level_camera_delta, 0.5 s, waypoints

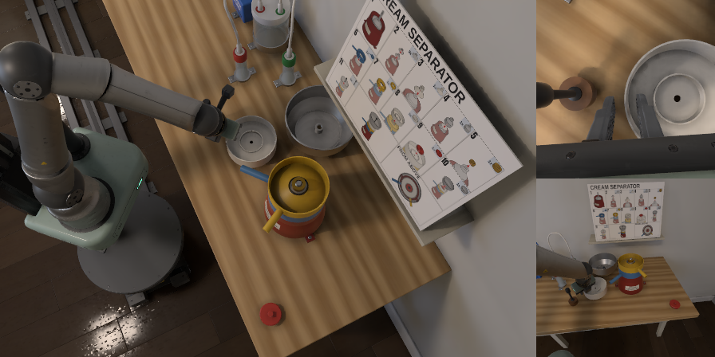R -120 1092 554, 17 92 36, 91 0 -42, 25. Base. Camera 1934, -1 94 35, 100 1 0

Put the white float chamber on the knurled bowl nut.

R503518503500500500500 B500500500
